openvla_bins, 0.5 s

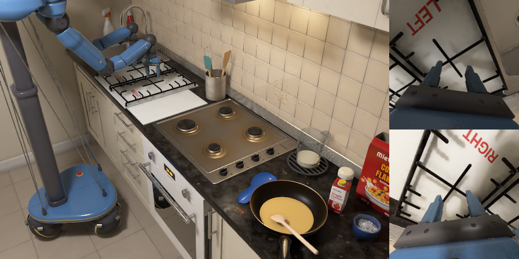R -253 -330 2297, 2 83 55, -98 -10 18, 56. L -385 -449 2478, 2 84 55, 20 -54 82, 56. Base. Camera 1066, -2 -84 -55

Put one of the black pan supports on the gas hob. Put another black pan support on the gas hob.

127 163 142 128 129 129 152 127 165 142 128 130 129 152 128 128 128
